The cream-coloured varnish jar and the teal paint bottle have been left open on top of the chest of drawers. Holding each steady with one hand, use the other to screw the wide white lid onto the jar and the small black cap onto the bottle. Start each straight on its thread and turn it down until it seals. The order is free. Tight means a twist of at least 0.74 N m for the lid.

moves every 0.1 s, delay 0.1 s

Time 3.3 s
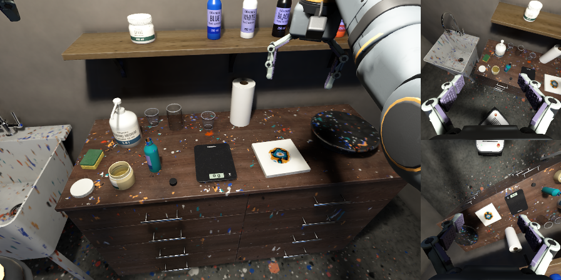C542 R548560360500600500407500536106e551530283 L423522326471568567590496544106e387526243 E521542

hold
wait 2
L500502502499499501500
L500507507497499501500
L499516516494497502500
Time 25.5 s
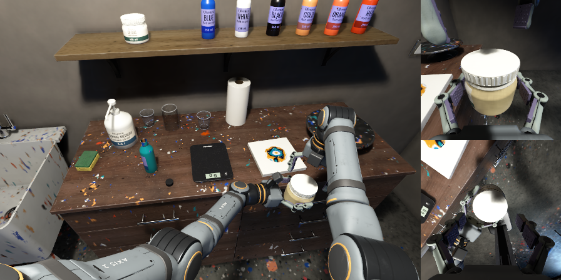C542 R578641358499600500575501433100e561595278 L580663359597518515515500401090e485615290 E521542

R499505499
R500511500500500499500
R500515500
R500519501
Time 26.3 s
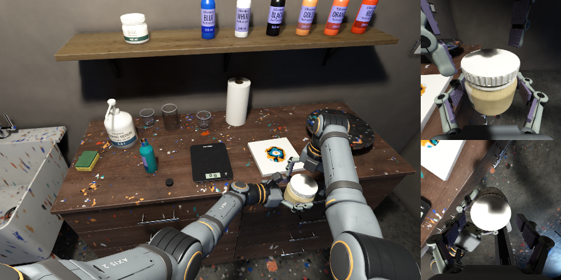C542 R578649359500600500575500433100e562594278 L580663359597518515515500401090e485615290 E521542

hold
hold
R499499498500500500460
R499498498500500500460
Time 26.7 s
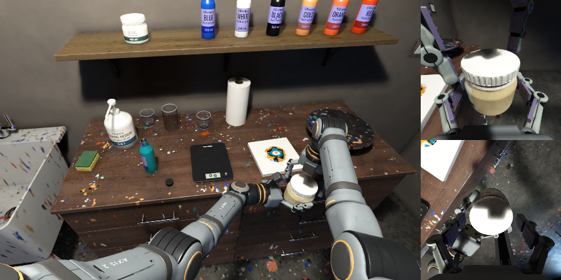C542 R578651359500600500575500433100e562594279 L580663359597518515515500401090e485615290 E521542

R499498497500500500460
R499498497500500499460
R499498497500500499460
R499499498500500500490
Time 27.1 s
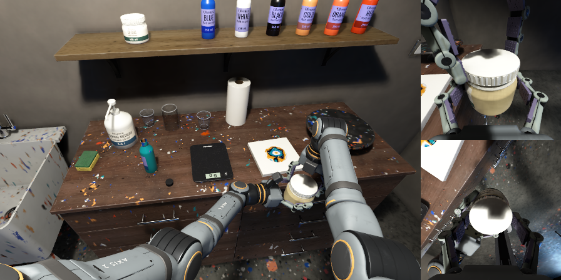C542 R578651359500600500574500433084e562594279 L580663359597518515516500401090e485615289 E521542

R499499498500500500490
R499500498500503500490
R499501498500507500500
R499501498501520500500
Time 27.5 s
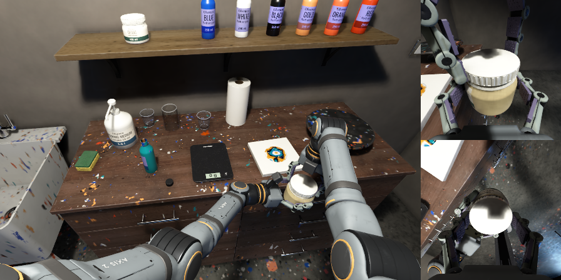C542 R578651359500600500574499432084e562594279 L580663359597518515515500401090e485615290 E521542

R499501498501534500500
R499500498501551500500
R499500498500563500500
R499500498500572500500
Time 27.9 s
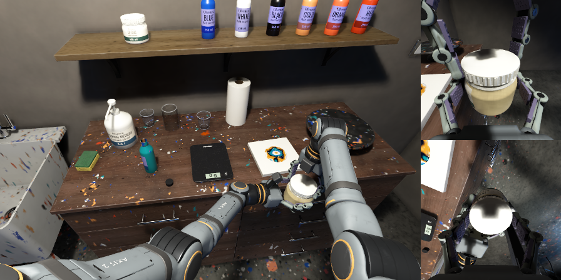C542 R578651359500600500545500411084e562594279 L580663359597518515515500401090e485615290 E521542

R499501498500576499500
R499501498501578499500
R499500498501578499500
R499500497501578499500
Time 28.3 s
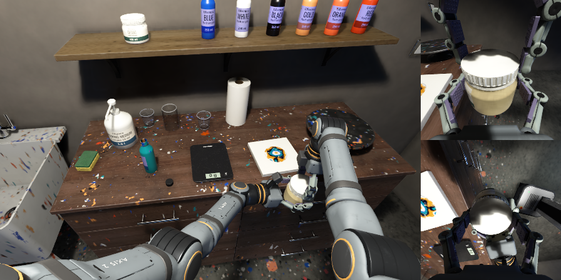C542 R578651359500600500467500406084e562594279 L580663359597518515515500401090e485615290 E521542

R499500497501578500500
R499501497500578500500
R499501498500578500500
R499500498500578500500
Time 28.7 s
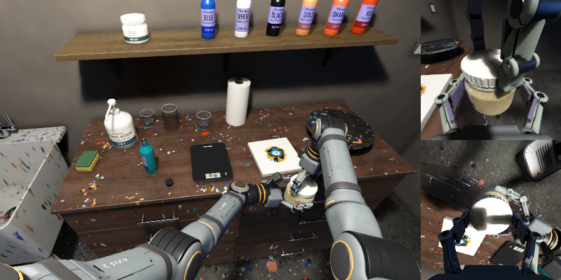C542 R578651359500600500408500461084e562594279 L580663359597517515515500401090e485615290 E521542

R499500498500578500500
R499500497500577500500
R499500497500577500500
R499500497500578500500
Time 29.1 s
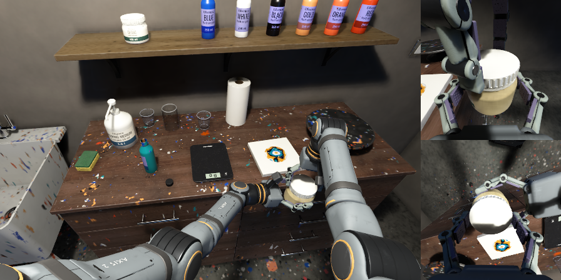C542 R578651359500600500409500541084e562594278 L580663359597518515515499401090e485615290 E521542

R499500497500578500500
R499500497500578500500
R499500497499577500500
R499499497499575500500
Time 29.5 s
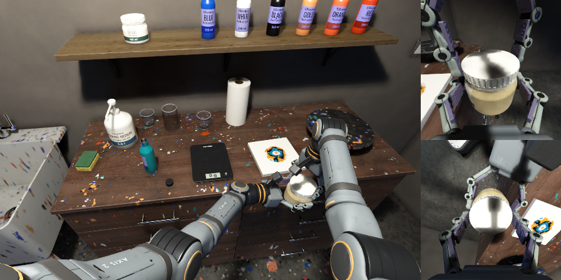C542 R578651359500600501469499595084e562595278 L580663359597518515515499401090e485615290 E521542

R499499497499571500500
R498499497499561500500
R498499497499551500500
R498499497499539500500
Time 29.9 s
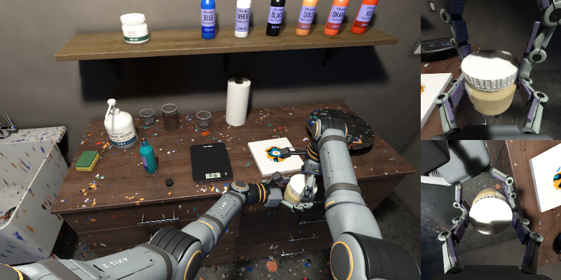C542 R578652359501600501542499591084e562595278 L580663359597518515515499401090e485615290 E521542

R498498497499531501500
R499498497499523501500
R499498497499518501500
hold
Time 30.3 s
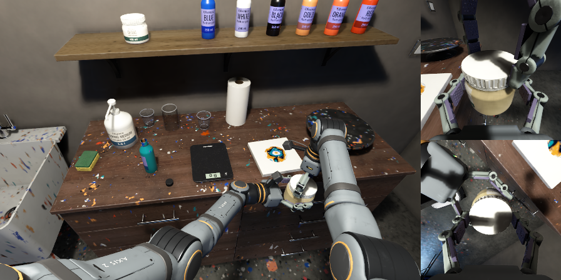C542 R578652359501600500568499573084e562595278 L580663359597518514514499401090e485614291 E521542

hold
hold
hold
R499499498501505500500
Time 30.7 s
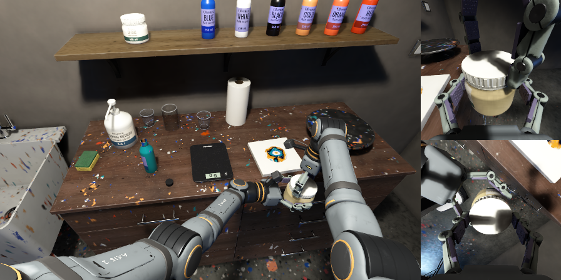C542 R578651359500600499571500570084e562594278 L580663359598518511511499401090e485613292 E521542

hold
hold
hold
hold
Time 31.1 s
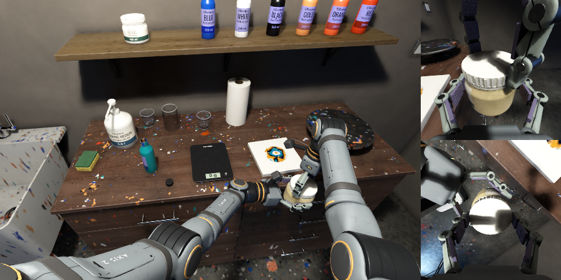C542 R578651359500600500572500570084e562594278 L580663359598518511511500401090e485613292 E521542

hold
hold
hold
hold
